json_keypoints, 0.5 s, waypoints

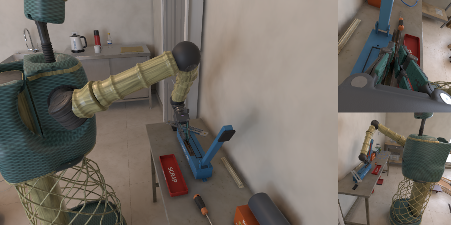R 604 -291 171, -22 -78 -59, -96 28 -2, 11. Base. Camera 15 -1159 884, 43 77 -47, 87 -49 0
{"arm": {"points": [629.7, -197.5, 241.1, 618.7, -295.7, 171.2, 588.8, -286.8, 170.5]}, "base": [0.0, 0.0, 0.000]}

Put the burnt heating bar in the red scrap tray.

{"arm": {"points": [515.0, -253.8, 178.8, 499.2, -350.9, 109.3, 479.7, -345.3, 108.9]}}
